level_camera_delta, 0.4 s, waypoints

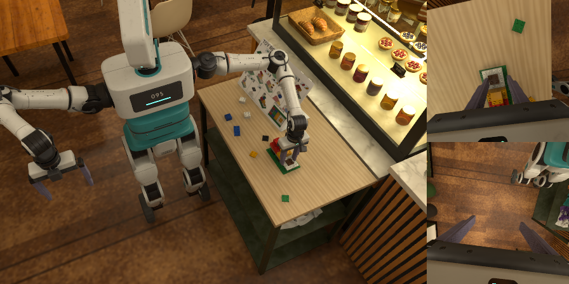R -505 996 559, 0 100 0, 92 0 39, 128. L 322 1292 867, 0 100 -1, -93 0 -37, 52. Base. Camera 2146, -1 80 60, 100 2 0

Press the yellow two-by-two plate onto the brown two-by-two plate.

R500500500 L423494496500544501500 B500500500
